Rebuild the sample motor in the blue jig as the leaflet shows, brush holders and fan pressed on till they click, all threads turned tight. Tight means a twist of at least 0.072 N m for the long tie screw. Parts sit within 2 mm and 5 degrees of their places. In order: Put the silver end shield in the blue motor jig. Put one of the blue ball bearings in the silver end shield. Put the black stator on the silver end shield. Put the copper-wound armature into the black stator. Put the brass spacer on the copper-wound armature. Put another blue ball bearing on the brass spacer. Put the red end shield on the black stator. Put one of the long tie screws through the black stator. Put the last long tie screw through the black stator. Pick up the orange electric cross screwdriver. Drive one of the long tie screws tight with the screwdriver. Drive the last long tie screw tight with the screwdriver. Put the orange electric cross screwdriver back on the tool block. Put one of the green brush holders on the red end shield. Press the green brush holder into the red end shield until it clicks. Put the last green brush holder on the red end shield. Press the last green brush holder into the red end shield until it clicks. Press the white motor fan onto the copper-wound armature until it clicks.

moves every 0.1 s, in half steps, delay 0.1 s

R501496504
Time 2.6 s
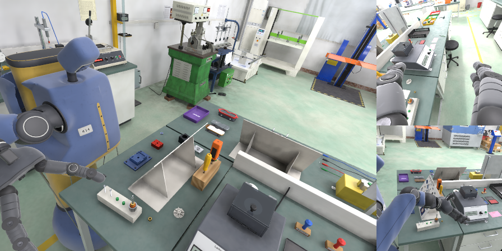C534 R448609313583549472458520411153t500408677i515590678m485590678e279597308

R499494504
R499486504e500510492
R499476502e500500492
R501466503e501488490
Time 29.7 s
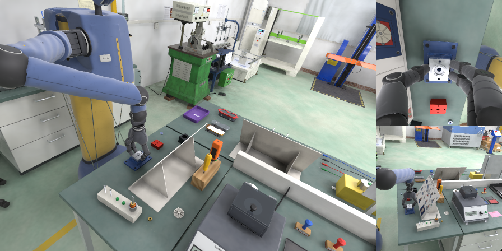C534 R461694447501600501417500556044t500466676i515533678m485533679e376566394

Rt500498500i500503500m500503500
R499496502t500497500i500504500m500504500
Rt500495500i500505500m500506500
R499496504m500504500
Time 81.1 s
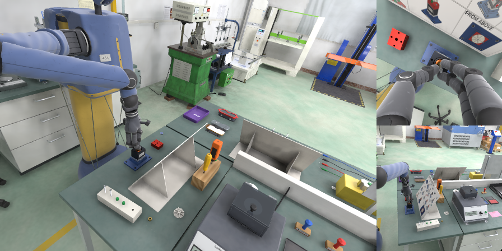C534 R459677448514599498483500401000t500488677i515513678m485507676e362559393

Rt500491500i500509500m500510502
Ri500506500m500509502
Ri500503500m500507501
Rm500504501
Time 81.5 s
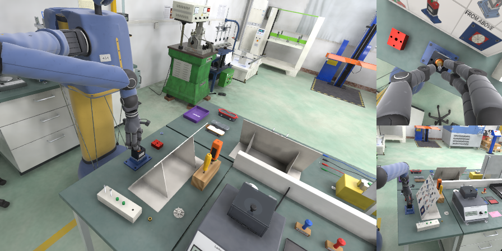C534 R459677448514599498483500401017t500479677i515520678m485517678e362559393

hold
hold
R499468502
R499440502
R499424504
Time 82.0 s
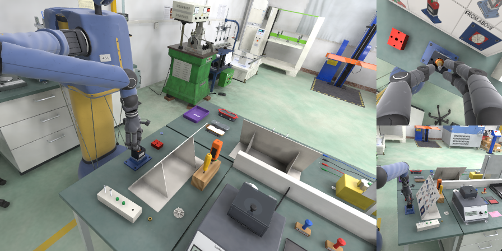C534 R459673448514599498483500401018t500479677i515520678m485519678e360556393

R501430504
R501456503
R501482503
Re499494502
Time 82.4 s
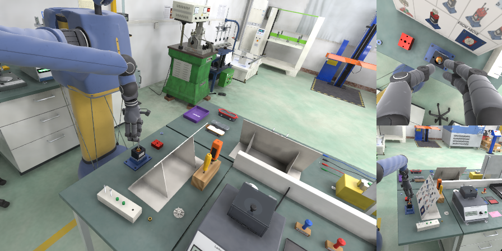C534 R459662448514599498483500401018t500479677i515520678m485519678e359552394

hold
hold
Rm500501500
Rt500490504i500510503m500511503
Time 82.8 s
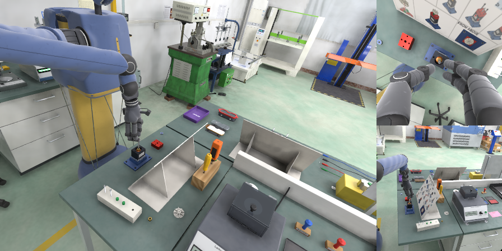C534 R459662448514599498483500401018t500479677i515520678m485519678e359551394

Rt500471507i500533507m500533507
Rt500444504i500550504m500550504
Rt500441497i500558497m500558497
Rt500461494i500541493m500542493
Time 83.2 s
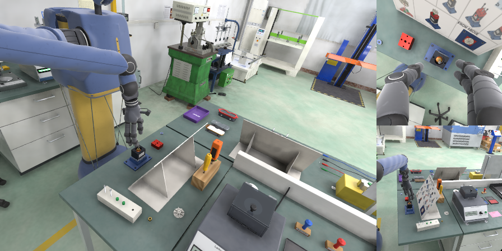C534 R459662448514599498483500401118t500427683i515568684m485568684e359551394

Rt500479493
Ri500508497
hold
R498498499498502499500t500504500i500496500m500496500
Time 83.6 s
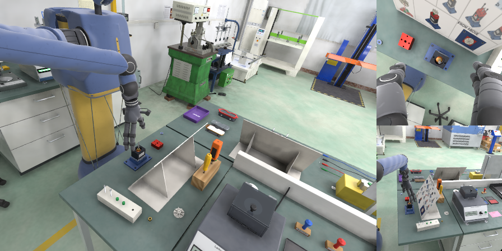C534 R459662448514599498483500401153t500407677i515590678m485590678e359551394

R492496479496504499500t500513500i500488500m500488500
R483496453492504498500m500488500
R473494431489504496500t500510499i500490499m500490499
R469494419485506493500t500508500i500490500m500489500
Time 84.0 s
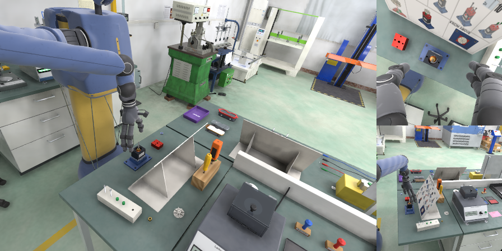C534 R457662441515599494481497402136t500419677i515578679m485578678e355552394

R470496415485508493500t500507500i500489500m500489500e430516495
R473498414485508495500t500506500i500488500m500488500e434514496
R479498414483506495500t500506500i500489500m500489500e442514499
R482500411483506495500t500507500i500489500m500489500
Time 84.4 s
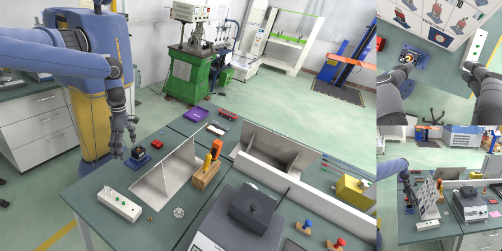C534 R450662419519597482476487404112t500429677i515563678m485563678e338555393

R484502409485506493500t500508500i500488500m500488500
R486506410488506492500t500509500i500488500m500488500
R491510409488506492500t500509500i500488497m500488497e454528500
R497512409488506492500t500509500i500488491m500488491e462524501
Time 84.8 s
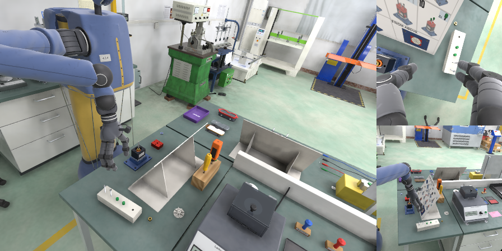C534 R447664399523594473471480406087t500439677i515549678m485548678e328560392

R503512409488504492500t500509500i500488486m500487485e468526501
R505514409488504492500t500509499i500488485m500489485e468524501
R511516411488504492500t500511494i500489490m500490490
R518520416488504492500t500512489i500490496m500490496
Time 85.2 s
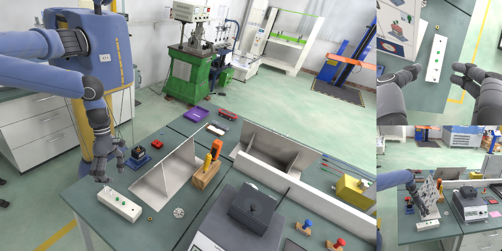C534 R448667382526591467467476409062t500449676i515534662m485534662e323563393

R533528420490504493500t500512485i500490499m500489499
R546532426494504494500t500512487i500489500m500489500
R560536441499502496500t500509492i500495500m500495500
R571536455505500497500t500507497i500495500m500496500e569506492
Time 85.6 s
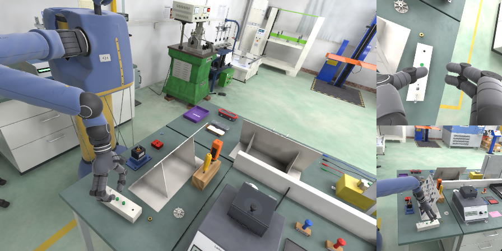C534 R457674363528588462464473411032t500467659i515521660m485521660e329568391

R579538470506498500500t500506500
R581536481506498500500t500505501i500498500
R571530489507498498500t500508500
R555522492
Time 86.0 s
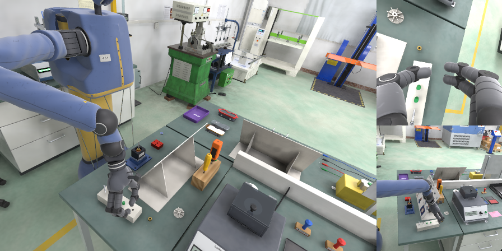C534 R473683358527591468465478409022t500474659i515519660m485519660e346569390

R532510498503500499500t500506500
Rt500500499i500499499m500498499
Rt500502500i500500499m500499500
R499496504t500501500i500500499
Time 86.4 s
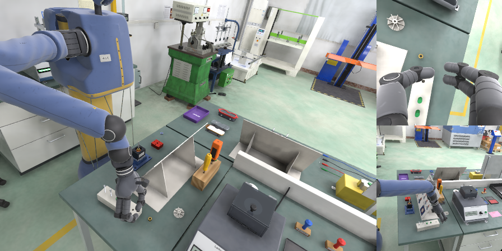C534 R477685357528591469465479409018t500478658i515518660m485518660e351569390

R503500505500498500500i500500501m500501501
R515514511507492511500
R529530520516486522500
R544546526524480531500
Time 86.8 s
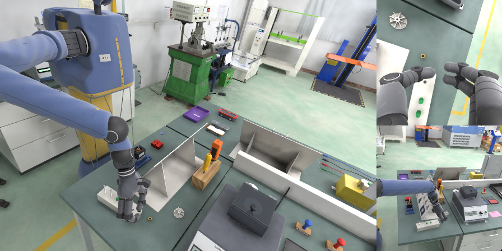C534 R479687358525593473469481407017t500480658i515519660m485519660e354570390

R545556529527476534500e652514524
R536552526526478529500e643500532
R523544520523484522500e636476541
R513534511517488518500e627460548
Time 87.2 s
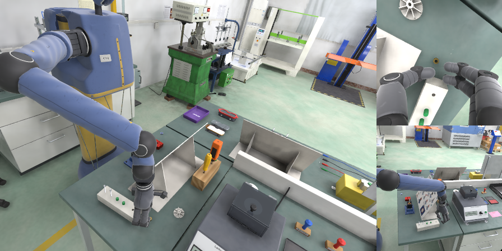C534 R487701364505600496488496401017t500480658i515518660m485519660e387568397

R509520505509492511500e591476537
R501514503
R496508501
hold
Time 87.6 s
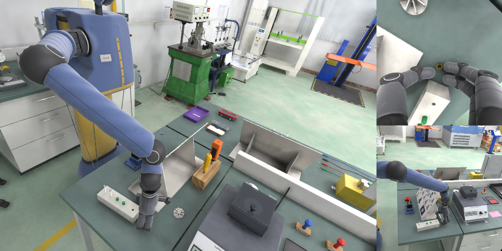C534 R488704364500600500492500400017t500480658i515518660m485519660e397564401

hold
hold
hold
hold
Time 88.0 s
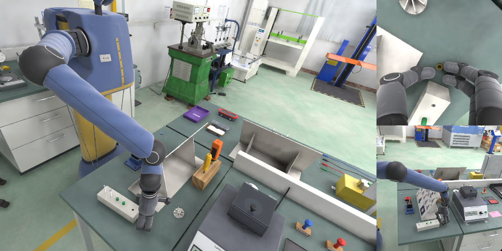C534 R488705365500600500492500400017t500480658i515518660m485519660e397564401

R501500503
R505504504
R505506504
R501506503
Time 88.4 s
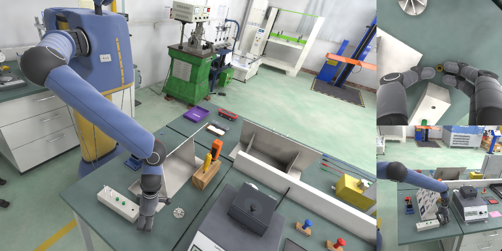C534 R489706365500600500492500400017t500480658i515518660m485519660e398565402

R499506504
R499496504i500501500
hold
hold
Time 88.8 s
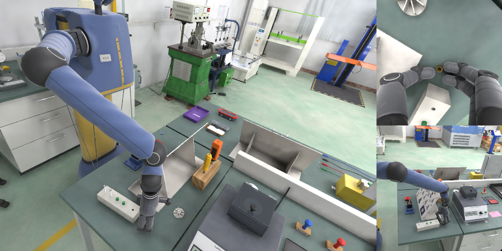C534 R489706364500600500492500400017t500480659i515518660m485519660e398565402

R499496504
hold
hold
R497494503501498498500
R497492503
